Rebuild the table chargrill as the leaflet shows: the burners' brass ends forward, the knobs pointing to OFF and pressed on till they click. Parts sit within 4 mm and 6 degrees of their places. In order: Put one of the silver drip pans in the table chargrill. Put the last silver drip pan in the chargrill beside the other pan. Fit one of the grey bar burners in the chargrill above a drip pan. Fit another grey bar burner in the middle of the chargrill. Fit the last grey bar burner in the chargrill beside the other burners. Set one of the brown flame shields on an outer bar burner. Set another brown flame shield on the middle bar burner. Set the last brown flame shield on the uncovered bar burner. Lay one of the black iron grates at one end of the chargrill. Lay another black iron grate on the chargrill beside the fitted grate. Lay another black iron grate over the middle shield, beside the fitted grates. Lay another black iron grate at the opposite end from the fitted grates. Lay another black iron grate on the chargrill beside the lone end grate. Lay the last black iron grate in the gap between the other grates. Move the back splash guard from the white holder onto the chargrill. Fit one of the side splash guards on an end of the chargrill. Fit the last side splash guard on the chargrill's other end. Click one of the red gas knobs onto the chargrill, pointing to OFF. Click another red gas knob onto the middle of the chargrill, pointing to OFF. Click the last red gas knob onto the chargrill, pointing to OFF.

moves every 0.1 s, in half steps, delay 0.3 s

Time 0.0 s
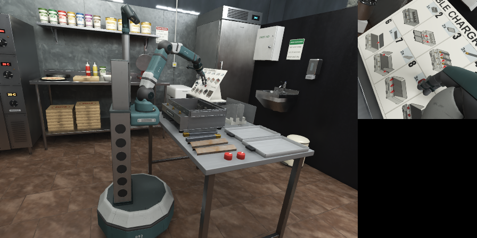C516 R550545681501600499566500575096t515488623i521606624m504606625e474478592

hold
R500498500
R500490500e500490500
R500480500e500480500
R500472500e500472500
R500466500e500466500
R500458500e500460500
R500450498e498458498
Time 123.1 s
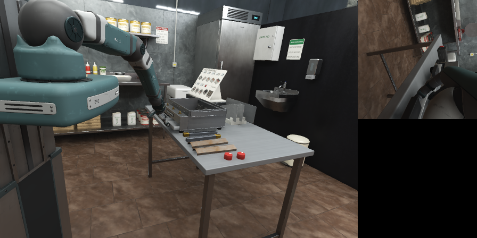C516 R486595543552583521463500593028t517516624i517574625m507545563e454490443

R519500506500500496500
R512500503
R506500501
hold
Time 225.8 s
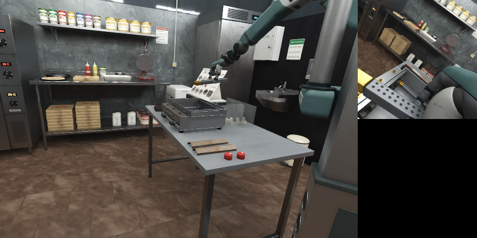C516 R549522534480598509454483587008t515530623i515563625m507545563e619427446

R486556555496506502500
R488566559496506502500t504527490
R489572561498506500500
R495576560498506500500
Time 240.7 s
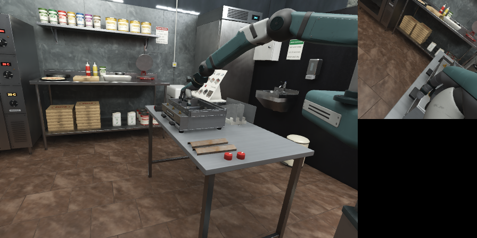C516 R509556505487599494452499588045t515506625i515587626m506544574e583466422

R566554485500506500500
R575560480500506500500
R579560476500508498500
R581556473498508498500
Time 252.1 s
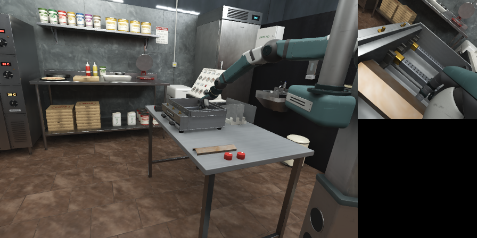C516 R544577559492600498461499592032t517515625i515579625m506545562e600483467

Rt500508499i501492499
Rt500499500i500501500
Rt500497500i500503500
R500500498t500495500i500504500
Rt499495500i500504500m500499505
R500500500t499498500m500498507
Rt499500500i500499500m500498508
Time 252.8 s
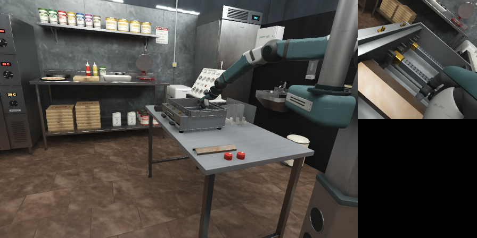C516 R544577559492600498461499592036t516512625i515582625m506545562e600483467

Rt499501500m500500506
Rt500501500m500501505
Rt500501500
R500496500
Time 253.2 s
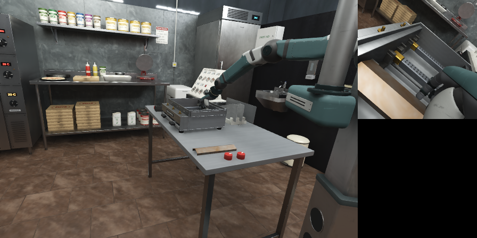C516 R544577559492600498461499592039t515509625i515584625m506543570e600483467

R500480500
R500458500
R500436500
R500428500500498498500t500499500i501501500
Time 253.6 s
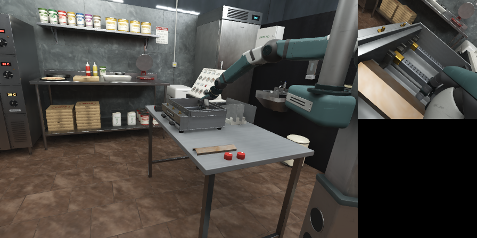C516 R544577559492600498461499592038t515510625i515583625m506544574e600483467

R501438506507490493500
R501456512511480489500i500501500
R500472516516476486500t500499500
R498484516516474484500t500498500i500502500
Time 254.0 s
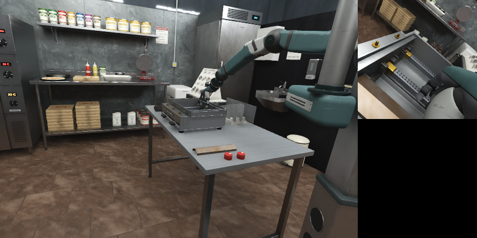C516 R544563559493600499459498591039t515510625i515584625m506544574e601473467

R500488516516476484500
R500488516516476486500t500498500i500502500
R500488516518476486500
R500490514518476484500t500498500i500501500
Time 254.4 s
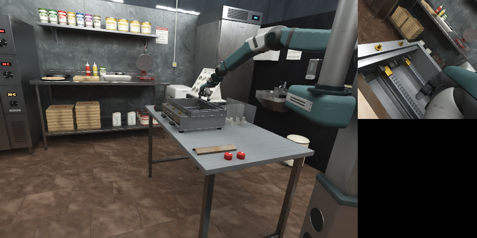C516 R544558563503599510443494582041t515509625i515585625m506544574e601470466

R501492512516478486500i500501500
R501492512513482487500i500501500
R501492510509486491500
R501494506507492493500
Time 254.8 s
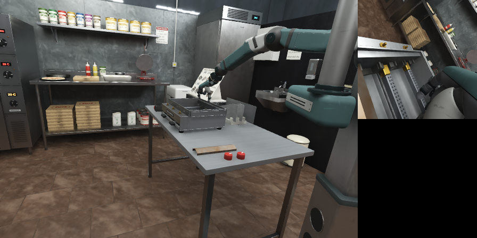C516 R544555567512596524429491570043t515507625i515587625m506544574e601471466

R502498502504496496500
hold
hold
R500498500500500500500
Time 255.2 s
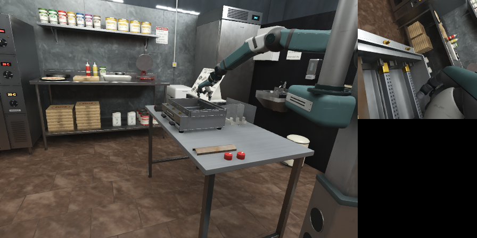C516 R545554569515594531422492562044t515506625i515587625m506544574e601471466

B498500497
B495500490
R500500500 B491500483
B486500476
R502500500 B482500470
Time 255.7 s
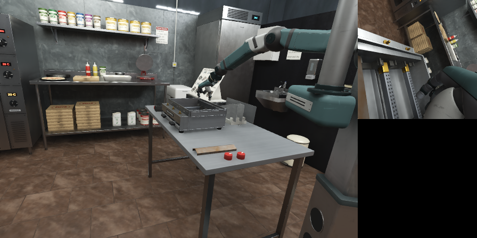C516 R545554569515594531422492562044t515506625i515587625m506544574e601471466

B479501463
B476501457
R502498500 B473501453
B469501447
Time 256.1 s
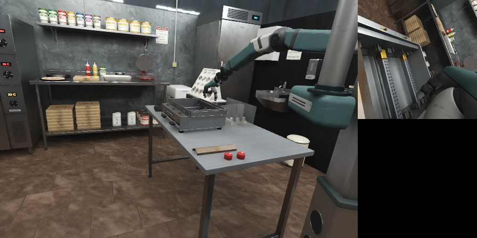C516 R557554570518594530427492567044t515506625i515587625m506544574e606471463

R500498498 B466502440
R502500498 B463502435
B461502432
R500500500 B459503428
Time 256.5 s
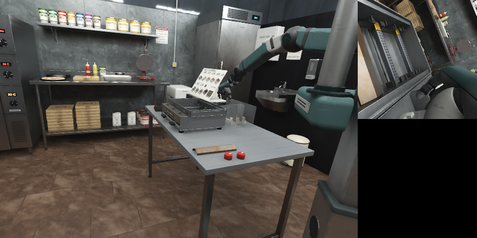C516 R583554568522594528437492577044t515506625i515587625m506544574e616471456

B458503424
R504500500 B455503422
B454504420
B453504417
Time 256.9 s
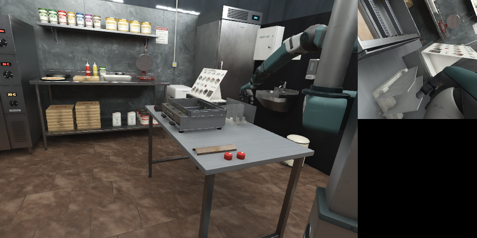C516 R619554560527594522454492589044t515506625i515587625m506544574e628471443

B452504417
B452504417
B452504416
B452504417
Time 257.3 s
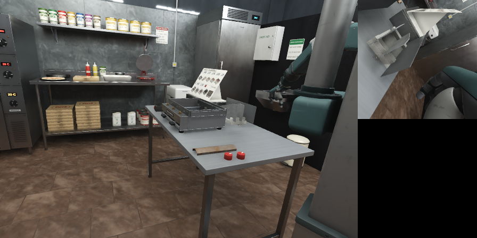C516 R659554540532594515477492597044t515506625i515587625m506544574e639471425

B452504417
B454504419
B455504421
B457504425
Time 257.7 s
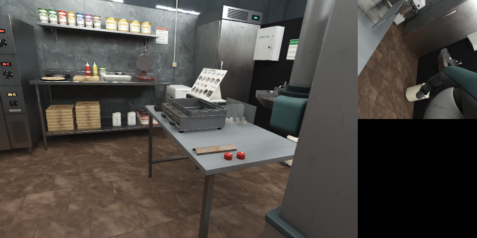C516 R693554510534594507503492600044t515506625i515587625m506544574e644471403

R500500500 B458504428
B461503433
B463503437
B466503441
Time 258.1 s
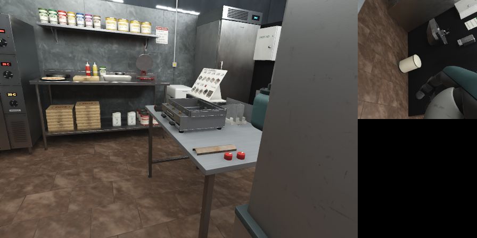C516 R717554474535594498527492596044t515506625i515587625m506544574e644471382

R502500500 B468503445
B472502452
B475502459
R500502502 B478502464
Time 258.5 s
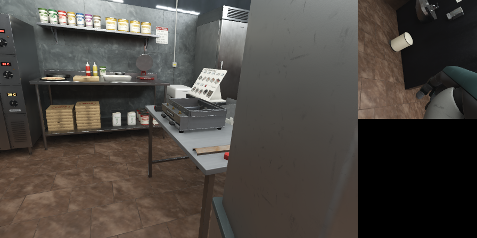C516 R730554441534594491545492589044t515506625i515587625m506544574e641471365

B482501471
B486501478
R500500500 B490501483
R500500502 B494501488
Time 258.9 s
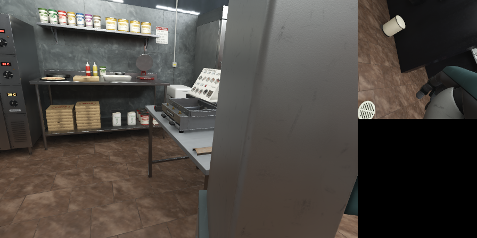C516 R735554417532594486557492582044t515506625i515587625m506544574e636471354

hold
hold
hold
hold
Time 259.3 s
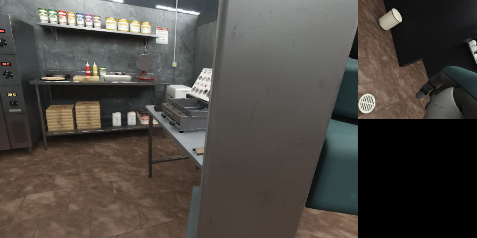C516 R736554408532594485561492579044t515506625i515587625m506544574e633471351

hold
hold
hold
hold
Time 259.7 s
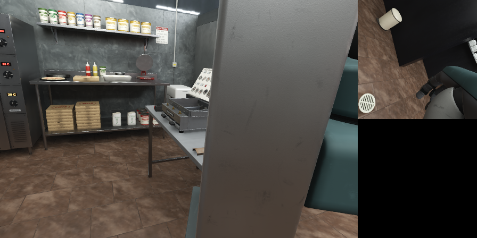C516 R736554408532594485561492578044t515506625i515587625m506544574e633471351

hold
hold
B498500502
B492500510
B482500524
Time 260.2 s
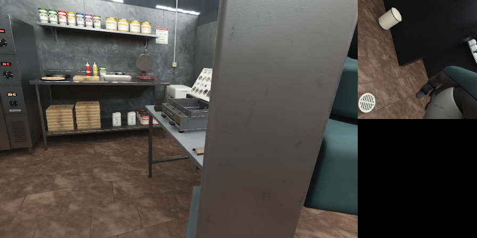C516 R736554407532594485562492578044t515506625i515587625m506544574e634471350

R496498502 B472499540
R494496503 B463498556
R496496504 B456497567
R498498502 B449495575
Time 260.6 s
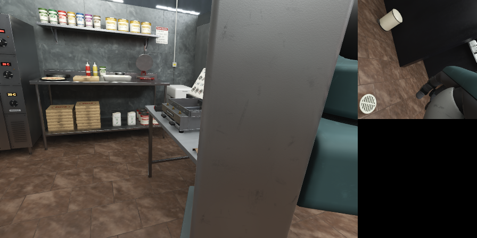C516 R732554410531594485561492579044t515506625i515587625m506544574e629471352

B444494580
R496498500 B440494581
B438494581
B438493580
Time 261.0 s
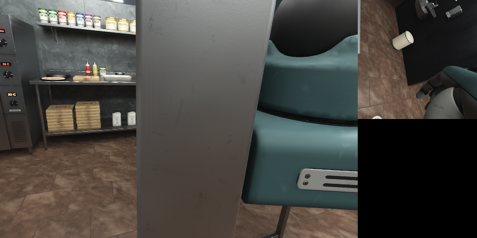C516 R694554443534594491546492588044t515506625i515587625m506544574e603472368

B439494578
B442494570
R502500498500500500500 B447495564
R502500498 B454495555
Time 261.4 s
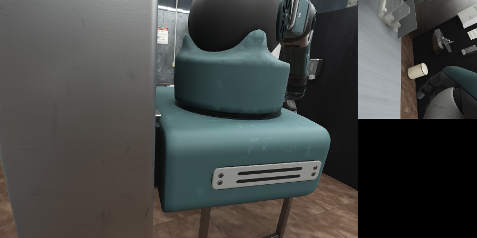C516 R632554476535594499524492597044t515506625i515587625m506544574e562472382

B462496544
R504502500 B470497532
R504500498 B480498519
B491498508
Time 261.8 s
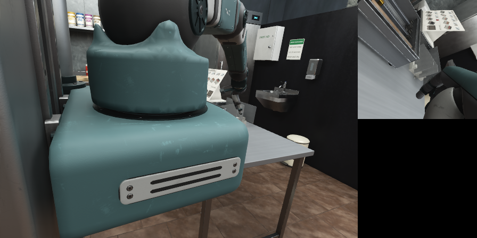C516 R573554492535594506504492600044t515506625i515587625m506544574e525472386

R506502501
hold
hold
hold
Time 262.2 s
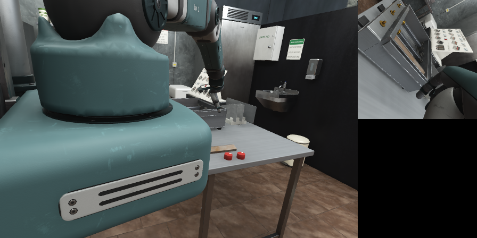C516 R552553493534594509497492600044t515506625i515587625m506544574e511471384

hold
hold
hold
hold
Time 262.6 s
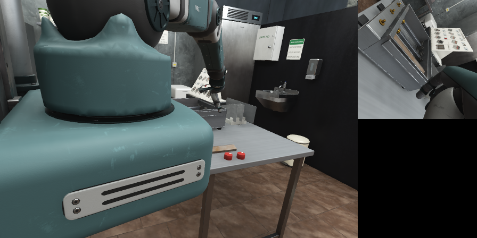C516 R553554494534594509497492600044t515506625i515587625m506544574e511471384

hold
R499520488501494494500 B500500500
R497544475499488488500
R492564463498484482500
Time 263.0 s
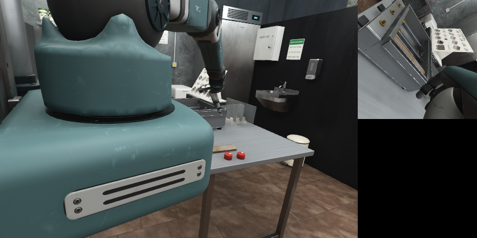C516 R552554494534594509497492600044t515506625i515587625m506544574e511471384

R489576453498480478500
R488580440499478474500
R487580436499478472500
R486576440499480476500
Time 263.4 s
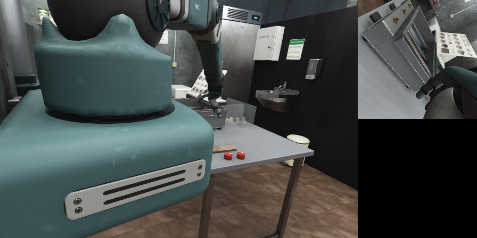C516 R552562489541591511488493599044t515506625i515587625m506544574e511470384

R488570448498484480500
R494558467497490488500
R498544486
R500524498
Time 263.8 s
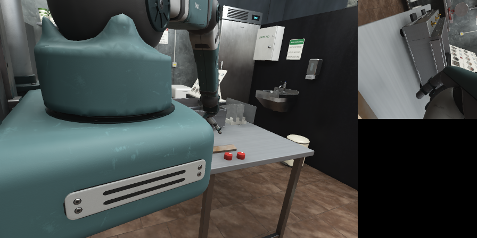C516 R550579477555581518472497596044t515506625i515587625m506544574e511470384

hold
hold
hold
R504518498502498496500
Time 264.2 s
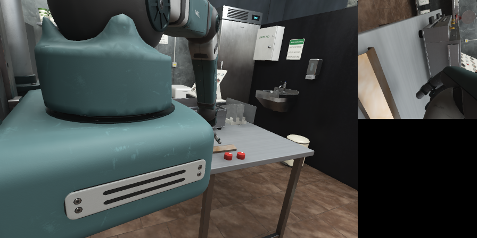C516 R549588473559578520467500595044t515506625i515587625m506544574e511475385

R508538499503498494500
R508548499500498496500
R504550498
R500542498
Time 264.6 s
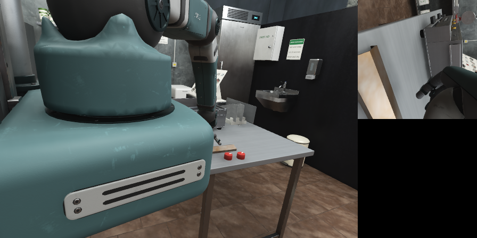C516 R549591472560577521467500594044t515506625i515587625m506544574e511477385

R500532500502500498500
R500516500
hold
hold
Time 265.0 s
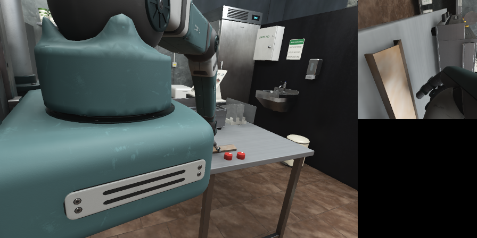C516 R550600473561576521466500594044t515506625i515587625m506544574e512487385

Rt500504500i500495500
hold
Ri500495500
Rt500503500i500495500
Rt500503500i500495500
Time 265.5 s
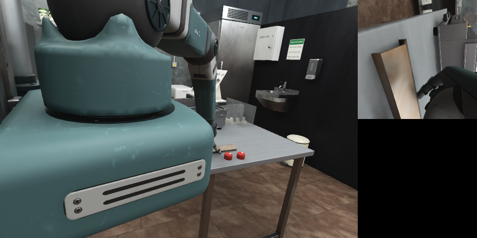C516 R550602473561576522466500594043t515507625i515586625m506544574e512489385

Rt500503500i500499500
Rt500503500i500501500
Rt500505500i500494500
Rt501516498i502481497m500500498
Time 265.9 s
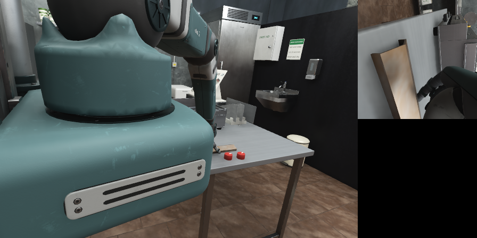C516 R550602472561576522466500594035t515512625i515581625m506544574e512489385

Rt502526495i503471494m500500497
Rt502529494i503470492m500500497
Rt502531493i503468492m500500497
Rm500500497
Rm500500497
Rt503531493m500500497
R500500500500500500500
Rm500500497
R500496500
R500478500m500500497
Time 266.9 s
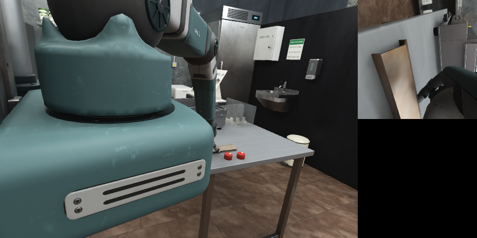C516 R550602473561576522466500594032t515514625i514578625m506544567e512489385

R502454498
R517434496500504500500
R536430488500506500500
R563440479500510500500t500531492m500501499
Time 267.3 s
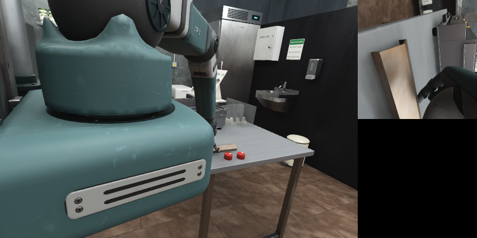C516 R550599473561576522466500594032t516513625i514578625m506544564e512487385

R581454473500514500500
R594460468500516500500
R594460468500516500500
R594460468500516500500
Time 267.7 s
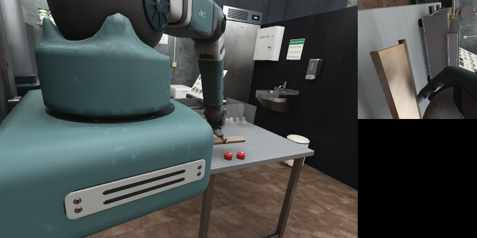C516 R560586469562576519471500596032t516514625i514578625m506545563e515475383

R594460466500514500500t499531493i505469491
R593460462500514500500
R589462457500514500500
R586460453500514500500
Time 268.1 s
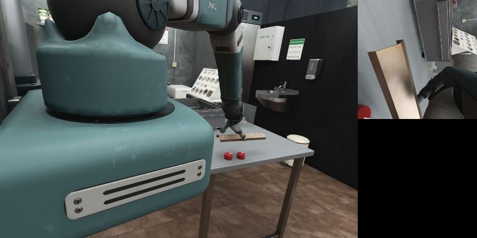C516 R580578463564576511483500598033t516514624i514578625m506545562e523471378

R584460449500514500500
R582460445500514498500
R581460442500514498500
R579460442500514500500
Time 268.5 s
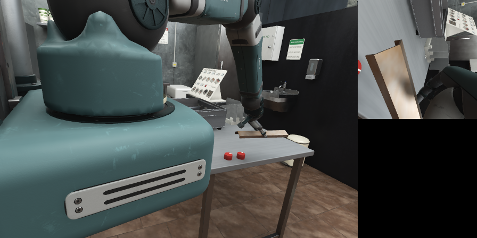C516 R599570453565576504494500600033t514513624i515578625m506545562e530467373

R579460442500514500500
R574464448500514500500
R563468455500512500500
R548474465500508500500
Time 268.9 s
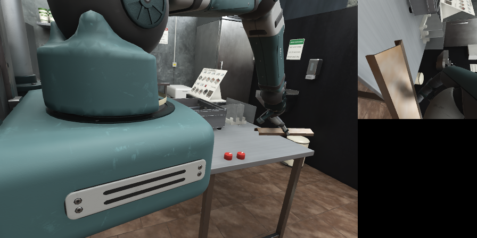C516 R616562441565576497504500600033t514513624i515578625m506545562e537462366

R535480474500506500500
R518490486
hold
R500498498500500498500
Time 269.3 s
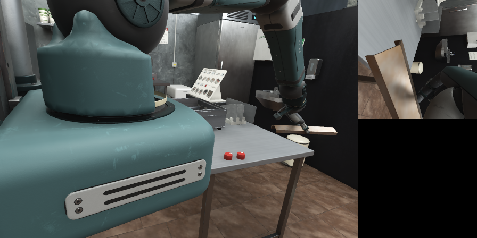C516 R628556433565576492512500599033t514513624i515578625m506545562e541461361

R500498498
hold
hold
hold
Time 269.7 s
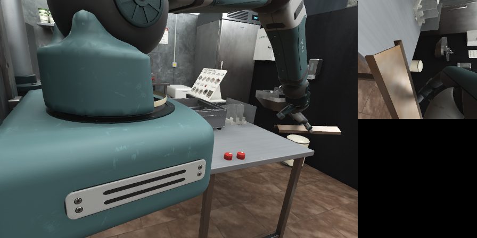C516 R629555432565576492513500599033t514513624i515578625m506545562e542460360

B497500504
B489500515
Rt503531493 B477499530
R492494499 B465499545
R492492499 B455498555
